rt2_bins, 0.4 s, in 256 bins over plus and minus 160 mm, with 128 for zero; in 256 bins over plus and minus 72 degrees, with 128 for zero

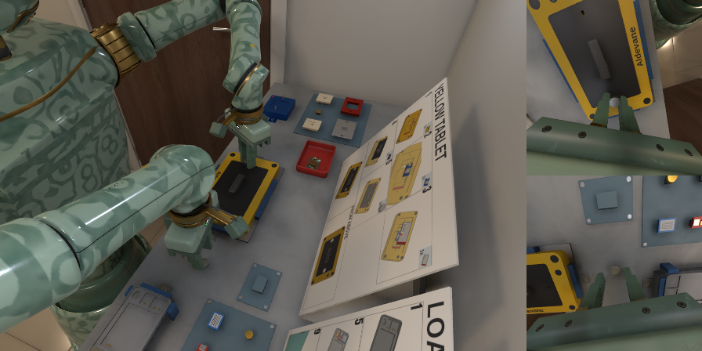R 435 -57 46, -1 1 -100, 8 -100 -1, 34. L 429 205 52, -1 -2 -100, -82 57 0, 17. Camera 646 -330 565, -23 68 -70, 95 31 -1

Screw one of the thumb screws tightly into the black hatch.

0 128 127 124 128 128 132 176 128 128 128 128 128 128 235
